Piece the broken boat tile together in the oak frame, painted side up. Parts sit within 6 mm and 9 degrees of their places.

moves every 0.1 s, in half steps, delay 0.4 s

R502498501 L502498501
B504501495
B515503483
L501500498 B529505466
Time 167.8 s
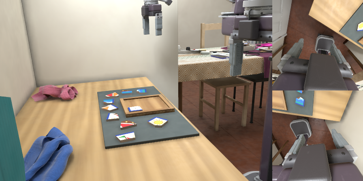C517 R518524552501600500450500587094e564416542 L563537384501600500451500587094e603431414

B542506451
B552507441
B556508436
B555508437
R505498503 B551507442
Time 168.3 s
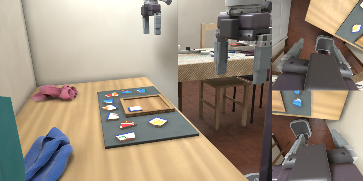C517 R517524556500600500456500590094e562416541 L550536385500600500457500590094e595431412

B542506452
B528504467
B513502483
hold
hold
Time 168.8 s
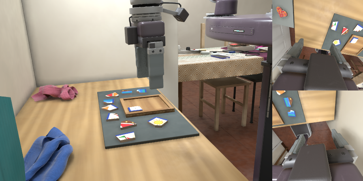C517 R507524566501600500479500598094e548416542 L499537392501600500479500598094e548431409

hold
hold
hold
hold
hold
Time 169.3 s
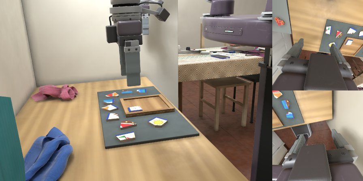C517 R508524569500600500482500598094e547416543 L495536395500600500482500598094e543431409

hold
hold
hold
L496506513500498500500
L491512531500496500465
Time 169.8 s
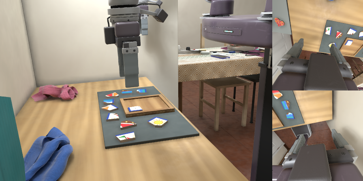C517 R507524568501600500481500598094e547416543 L494536395501600500482500598094e542431409

L486522556500492500500
L479530574500488500500
L474536585500486500500
L474538588502486501500
L474538588501488503500
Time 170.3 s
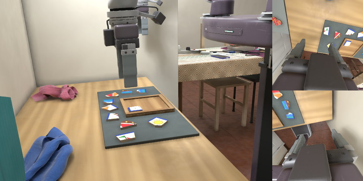C517 R507524568501600500481500598094e547416543 L493538399501600500480501598067e541432411

L475538586501488503500
L473538587502486501500
L473540587502486501500
L472542589501486503500
L474542588501488503500
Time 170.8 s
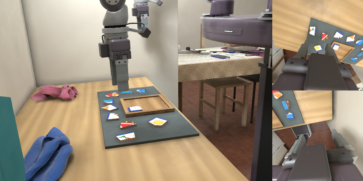C517 R507524568501600500481500598094e547416543 L485550424501600499467501595059e533441425

L474542585502488501500
L473544587502486501500
L473546587502486501500
L474546585503488504500
L478542572503490504500
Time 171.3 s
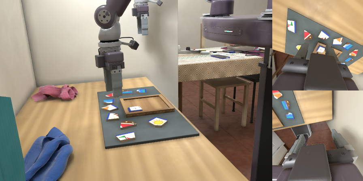C517 R507524568501600500481500598094e547416543 L478561447501600499456501590059e527455439

L483534556502492501500
L489524535502494501500
L496514518
hold
hold
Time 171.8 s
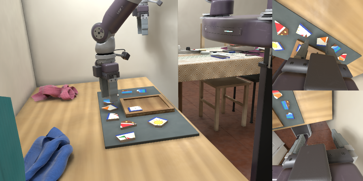C517 R507524569501600500481500598094e547416543 L472573468501600499447501585059e524473451

L501498498
hold
hold
hold
hold
hold
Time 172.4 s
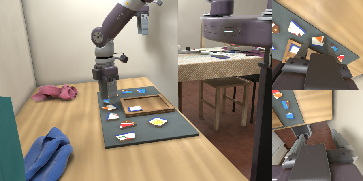C517 R507524568501600500481500598094e547416543 L471575470500600500446500584059e524476452

L504496497
hold
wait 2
L503510499
L502520501500498500500
hold
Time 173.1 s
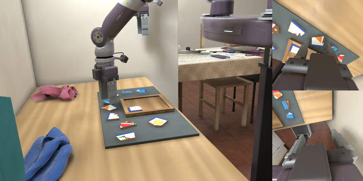C517 R507524568501600500481500598094e547416543 L471575470500600500446500584059e524476452

L501502498
hold
hold
L503498499
hold
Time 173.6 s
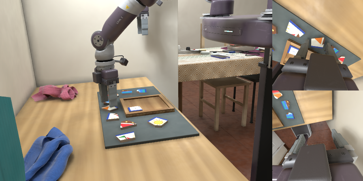C517 R507524568501600500481500598094e547416543 L471577470500600500445500583059e524479452

hold
L501504498
L500512500
L500516500
L502514501
L503510499
L503506499
L501502498
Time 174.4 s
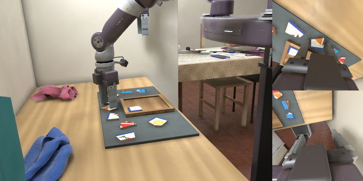C517 R507524568501600500481500598094e547416543 L471579470501600500445500583059e524482452

hold
hold
L503498499500502500488
hold
hold
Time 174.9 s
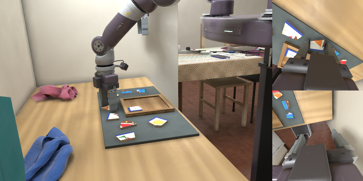C517 R507524568501600500481500598094e547416543 L471582470500600500445500583059e524484452

hold
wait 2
R496504485500494500500 L504478497
R489514468500484500460 L505460498500502500500
R478526445500472500460 L511456496500516500500
R469538427500464500465 L525466495500536500500
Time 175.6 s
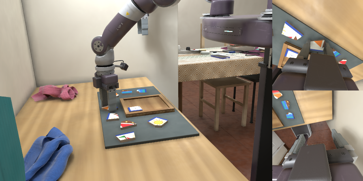C517 R507524568501600500481500598094e547416543 L471582470501600500446500584049e524484452

R463542417499458502500 L543474490500564500500
R464542415499456502500 L559482489500590500500
R465544413499456502500 L568488489500602500500
R465546413499456502500 L571492488500604500500
R462546414499456502500 L570496485500604500500
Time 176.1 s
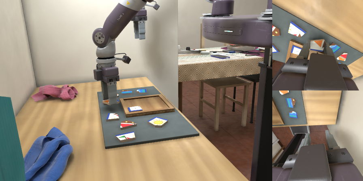C517 R502530558501600500464501593054e542418539 L473574470500600500457500590049e525474452

R462544414499458502500 L569500487498604499500
R462546414499456502500 L569506487498606499500
R464548415499456502500 L566512488498602499500
R464550415499456502500 L557514488500586500500
R462550414496456503500 L545512491500568500500
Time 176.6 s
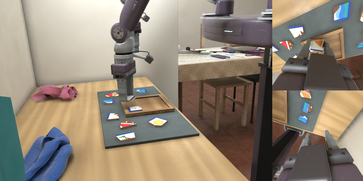C517 R491543534501600501428501569051e527429527 L491572466499600500552500586049e531457452

R462550414496456503500 L529510495500544500500
R463552412499456502500 L517506497499522497500
R463554412499458502500 L507502499499508497500
R463556417499458502500
R468550429499464502500
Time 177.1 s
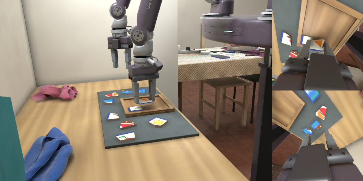C517 R481557512501600500406501535051e517442514 L506575464499600500597500524049e534455453

R477542444498472504500 L503498499
R485530463498482504500
R492516480499490502500
R497506492
R499500497499498502500
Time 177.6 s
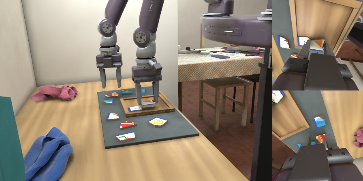C517 R471571492501600501400501500051e511459501 L507576464501600500598499518049e534455453

L501498498502502501500
hold
hold
hold
hold
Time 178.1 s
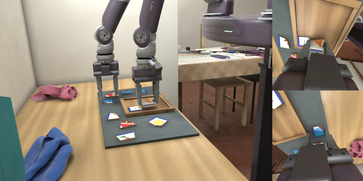C517 R469575488500600500400500493051e511462500 L507576464501600500598499518049e534455453

hold
R504496500
hold
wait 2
R500510500 L502502501
R500520500 L502506501
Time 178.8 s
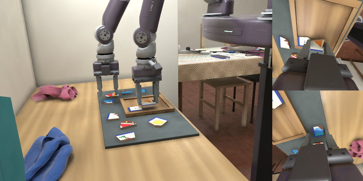C517 R469574488500600500400500493051e511462500 L507576464500600500598500517049e534455453

R500516500
L501500498
hold
hold
hold
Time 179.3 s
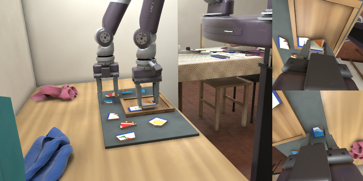C517 R469578488500600500400500493051e510465500 L507577464500600500598499517049e533456453

R501504498 L501500498
R501512498 L501504498
R501516498 L503506499
R503514499 L503506499
R502510501 L501504498
R502506501 L499502497
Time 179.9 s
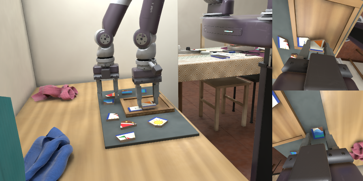C517 R469579488500600500400500493051e510466500 L507578463500600500598500517049e533456453

L499500497
hold
hold
R503498499500500500488 L503498499499498502507
hold
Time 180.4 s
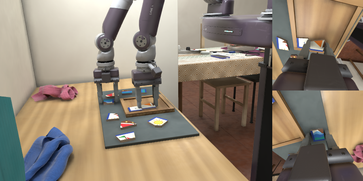C517 R469582488500600500400500493051e509468500 L506579463500600500598499517049e533458453

L503498499500500500500
hold
hold
hold
R501478498 L503490499
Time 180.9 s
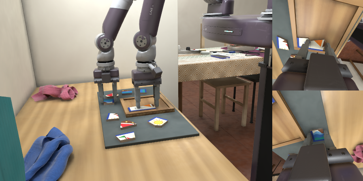C517 R469582488500600500400500493041e509468500 L506579463500600500598500518056e533458453

R504460497500502500500 L501480498
R517456493500512500500 L496474485
R535466484500526500500 L492472467500502500507
R559476471500546500500 L483476440
R580484459500566500500 L474484418500502500500
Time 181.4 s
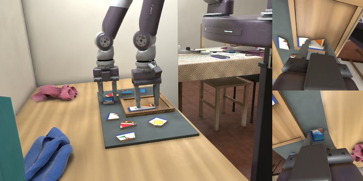C517 R469578488500600500400500494041e510465500 L506577463500600500598500518056e533456452

R592490454499574497500 L470490407500504500500
R594494455499576497500 L470494407
R596496456498578499500 L470496407497502501500
R596500456498576499500 L468498406497504501500
R593506457499576497500 L471506405
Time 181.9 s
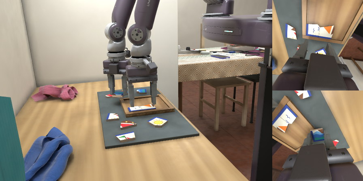C517 R485572480500600500408500539041e517454493 L500572447500600501599499516063e531452440

R590512458499574497500 L471512410499502502500
R579514463498564499500 L474514422499502502500
R563514471498550499500 L479512438
R540510482499532497500 L488510461497502501500
R521506493499516497500 L495506479
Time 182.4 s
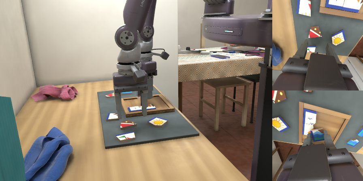C517 R507573469500600500449500586041e526450484 L493573424501600501599499514063e529455427

R508502497500506500500 L498502495
R504500500500502500500
hold
hold
hold
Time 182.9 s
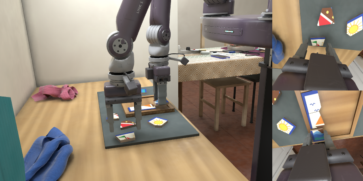C517 R518576464500600500480500598041e532451476 L489576412500600500599500512063e527460417

hold
hold
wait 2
L501498503
L500498504
hold
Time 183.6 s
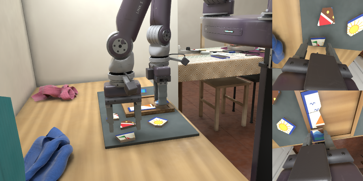C517 R518576464500600500480500598041e532451476 L489576412500600500599500512063e527460417

R503500504
hold
hold
R502502501 L500506500
R502506501 L499512502
R501506503
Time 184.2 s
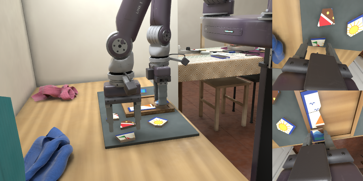C517 R519576464500600500480500598041e532451476 L488576413500600500599500512063e527460418

hold
L502498501
hold
hold
L502504501
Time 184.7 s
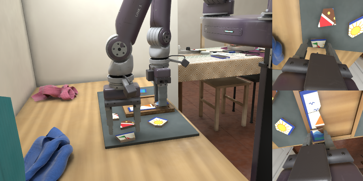C517 R518577464500600500480500598041e532452476 L488578413500600500599500512063e526462418

R503500499 L502510501
R503506499 L502514501
R502510501 L502514501
R502508501 L502510501
L502504501
R502500501
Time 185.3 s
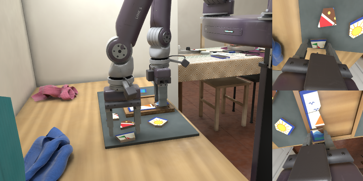C517 R519578464500600500480500598041e532453475 L488580413500600500599500512063e526464418

hold
R502500501500500500507 L502498501500500500488
hold
R502498501
hold
